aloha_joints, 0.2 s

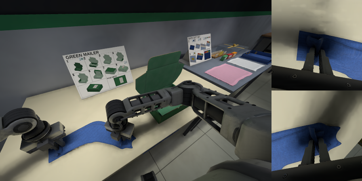R joints 65 19 -90 114 -115 92 -49, 309 -12 821, 0 0 -100, -60 -80 0, 12. L joints 75 65 -98 120 74 -75 76, 353 265 822, -1 1 -100, 33 -94 -1, 13. Torso joints 397. Base. Camera 121 -24 1277, 72 -21 -66, -28 -96 0
[1.307, 1.140, -1.703, 2.086, 1.285, -1.317, 1.327, 0.12, 1.137, 0.334, -1.575, 1.982, -2.006, 1.599, -0.859, 0.10, 0.397, 0.000, 0.000, 0.000]

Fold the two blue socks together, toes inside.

[1.297, 1.147, -1.708, 2.080, 1.274, -1.303, 1.318, 0.24, 1.128, 0.344, -1.584, 1.984, -2.017, 1.590, -0.860, 0.20, 0.397, 0.000, 0.000, 0.000]
